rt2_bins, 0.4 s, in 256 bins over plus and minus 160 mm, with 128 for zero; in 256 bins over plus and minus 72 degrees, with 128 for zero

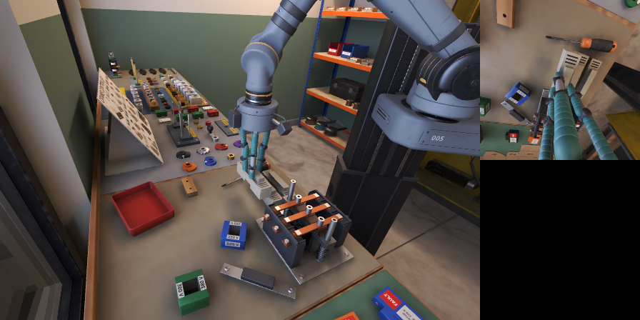R 158 -446 963, 0 0 -100, -100 -9 0, 30. Base. Camera 712 -408 1345, -83 -11 -54, -16 99 4

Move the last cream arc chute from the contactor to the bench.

0 128 128 86 128 128 128 228 128 128 128
